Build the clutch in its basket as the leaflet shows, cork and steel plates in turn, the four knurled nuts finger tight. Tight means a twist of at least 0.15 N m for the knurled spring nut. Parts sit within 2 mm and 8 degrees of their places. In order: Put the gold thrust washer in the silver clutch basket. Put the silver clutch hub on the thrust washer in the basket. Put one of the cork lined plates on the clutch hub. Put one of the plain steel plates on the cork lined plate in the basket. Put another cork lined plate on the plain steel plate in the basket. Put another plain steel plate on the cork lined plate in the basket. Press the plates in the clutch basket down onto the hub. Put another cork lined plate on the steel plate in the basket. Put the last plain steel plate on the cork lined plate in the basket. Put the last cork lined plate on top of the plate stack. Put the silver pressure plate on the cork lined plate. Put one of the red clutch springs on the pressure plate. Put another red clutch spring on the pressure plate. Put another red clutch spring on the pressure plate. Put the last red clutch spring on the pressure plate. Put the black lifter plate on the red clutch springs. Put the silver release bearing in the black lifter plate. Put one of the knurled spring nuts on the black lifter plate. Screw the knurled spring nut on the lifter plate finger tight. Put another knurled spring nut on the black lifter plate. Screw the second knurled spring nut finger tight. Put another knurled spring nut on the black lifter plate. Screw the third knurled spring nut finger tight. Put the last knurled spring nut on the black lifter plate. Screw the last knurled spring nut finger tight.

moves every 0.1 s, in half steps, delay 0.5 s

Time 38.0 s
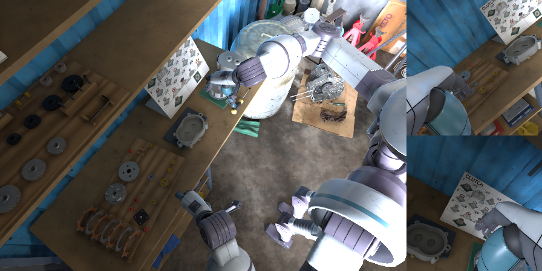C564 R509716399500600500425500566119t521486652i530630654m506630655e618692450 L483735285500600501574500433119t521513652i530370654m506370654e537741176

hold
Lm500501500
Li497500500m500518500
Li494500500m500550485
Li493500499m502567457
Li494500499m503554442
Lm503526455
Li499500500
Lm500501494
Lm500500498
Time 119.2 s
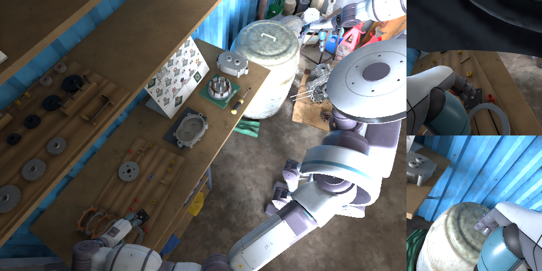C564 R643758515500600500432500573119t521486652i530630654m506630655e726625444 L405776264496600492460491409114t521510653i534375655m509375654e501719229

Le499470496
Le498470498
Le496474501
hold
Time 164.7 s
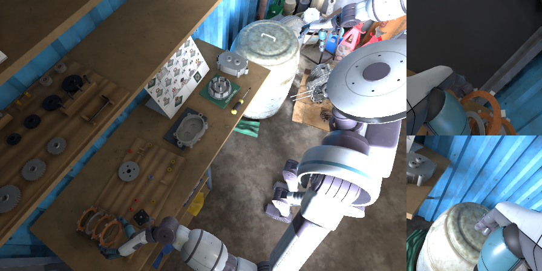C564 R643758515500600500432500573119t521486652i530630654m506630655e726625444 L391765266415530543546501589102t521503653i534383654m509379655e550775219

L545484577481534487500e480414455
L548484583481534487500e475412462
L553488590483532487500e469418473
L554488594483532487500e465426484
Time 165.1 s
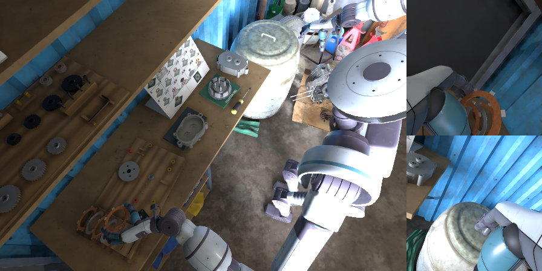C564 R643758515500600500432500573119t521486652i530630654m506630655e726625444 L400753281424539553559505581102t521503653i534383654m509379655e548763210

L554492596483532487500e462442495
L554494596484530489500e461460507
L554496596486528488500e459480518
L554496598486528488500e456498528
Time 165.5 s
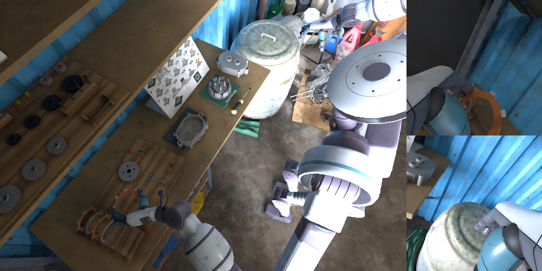C564 R643758515500600500432500573119t521486652i530630654m506630655e726625444 L411751298441552562576509565102t521503653i534383654m509379655e544748202

L556498597486528488500e456516538
L557496599486526490500e454524547
L554496598486526490500
L554496598486526490500
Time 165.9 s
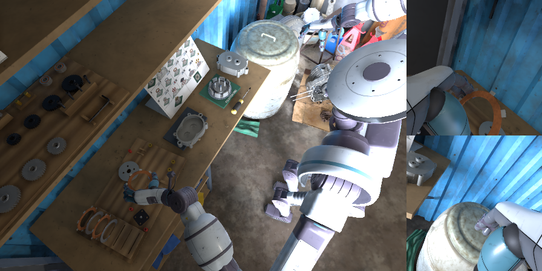C564 R643758515500600500432500573119t521486652i530630654m506630655e726625444 L423750318459564565588509547102t521503653i534383654m509379655e536737202

L554498598488526488500
L555498600486526488500
L555496600486528492500e445524579
L555496600485526497500t502489501i499508501e448518581
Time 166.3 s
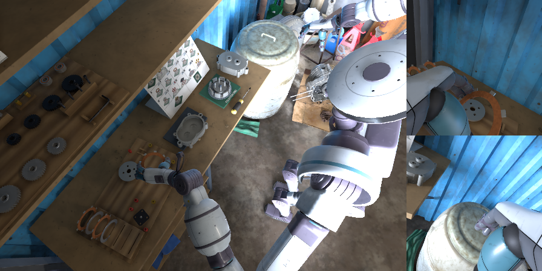C564 R643758515500600500432500573119t521486652i530630654m506630655e726625444 L435750338476573564595506529102t521503653i534383654m509379655e527740209

L556498597484526501500e450520584
L559498599485526505500e453520590
L559500599485526507500e456518591
L557496599485526507500e458512595
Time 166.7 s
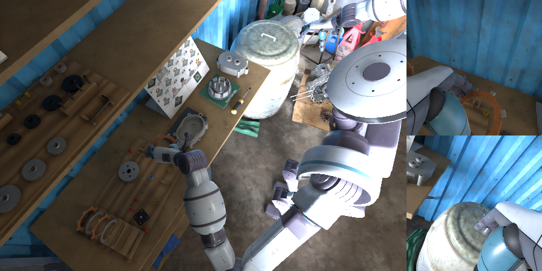C564 R643758515501600500432500573119t521486652i530630654m506630655e726625444 L448749358493580559599501511102t521503653i534383654m509379655e516747224

L559498599485526507500e461508599
L559496599485524507500e464504602
L559498599485524507500e466500604
L559498599485526507500e468496605
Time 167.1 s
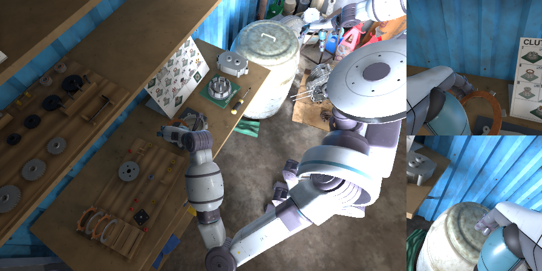C564 R643758515501600500432500573119t521486652i530630654m506630655e726625444 L458750376501586551600502494101t522503653i534383654m509379655e506751242

L559500599485526507500e473492607
L559500599485526509500e477488608
L559500599483528509500e481482609
L561504599483528509500e486480610
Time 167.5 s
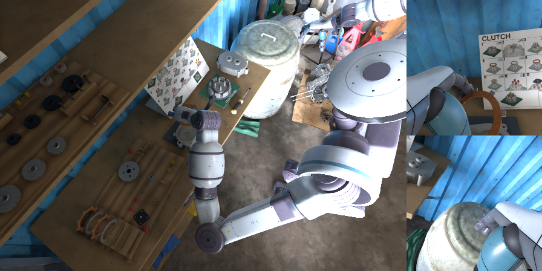C564 R643758515501600500432500573119t521486652i530630654m506630655e726625444 L472749398505592540596506474101t522503653i534383654m509379655e497753263

L559504599483530509500e491476607
L556508595481532508500e494474603
L553508588481532508500e497472596
L550514582481530509500e502474589
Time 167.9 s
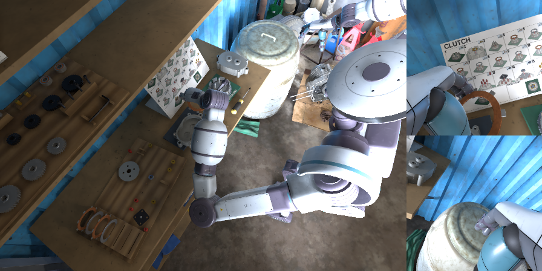C564 R643758515501600500432500573119t521486652i530630654m506630655e726625444 L485749418505596528589508455101t522503653i534383654m509379655e491751285

L549520578483528509500e507478584
L549526578485526509500e513484581
L549542578489524506500t500490501e520496576
L544554573491520506500e524504567
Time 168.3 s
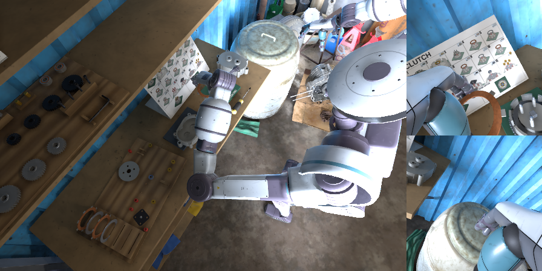C564 R643758515501600500432500573119t521486652i530630654m506630655e726625444 L497751438504599513576505436101t522503653i534383654m509379655e489746308

L532564551491516504500e522512543
L517566525492512503500e515520518
L503562508498508502500e509524496
L500552500
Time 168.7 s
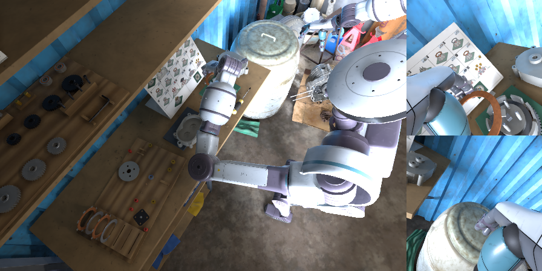C564 R643758515500600500432500573119t521486652i530630654m506630655e726625444 L505755452499600501564501423101t522503653i534383654m509379655e491741327

L498528498
hold
hold
hold
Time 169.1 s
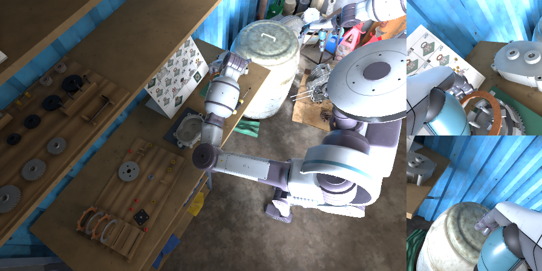C564 R643758515500600500432500573119t521486652i530630654m506630655e727626444 L512769463495600493553497415101t521503653i534383654m509379655e495743337

Lt500492501i500506501m500501500
Lt500497500i500502500
Lt500501500i500499500m500499500
hold
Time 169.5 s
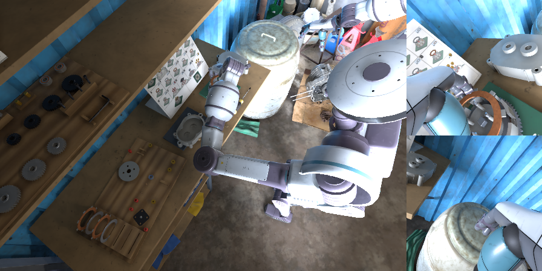C564 R643758515500600500432500573119t521486652i530630654m506630655e726625444 L512774463495600494552498415101t521503653i534383654m509379655e496746335

Lt500501500i500499500m500498500
Li500499500
Lt500503500i500497500m500497500
Lt501506500i499496501m500494500
Lt501509499i500490499m500493500
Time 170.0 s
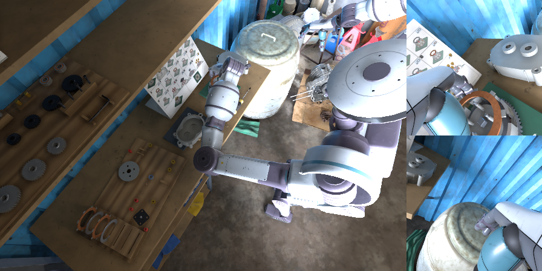C564 R643758515500600500432500573119t521486652i530630654m506630655e726625444 L512774463495600494552498415102t521504653i534382654m509379655e496746335

Lt500506499
Li500496500
Li500499500
L500498500
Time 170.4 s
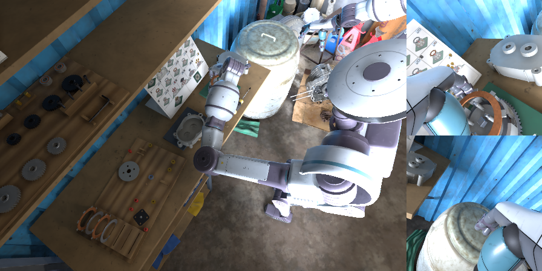C564 R643758515500600500432500573119t521486652i530630654m506630655e726625444 L512774463495600494552498415106t521505653i534380654m509377655e496746335

L497480496502496500500
L494458489504492497500
L479444465508488497500
L465444439509484494500e475492443
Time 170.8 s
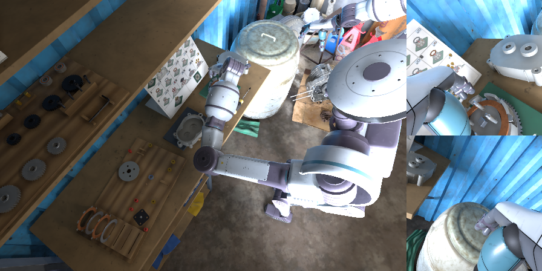C564 R643758515500600500432500573119t521486652i530630654m506630655e726625444 L512774463495600494552498415119t522514652i534370653m509370655e496746335

L453454421511480494500e473498420
L450466418513478494500
L451480420515474491500
L453486421517470491500
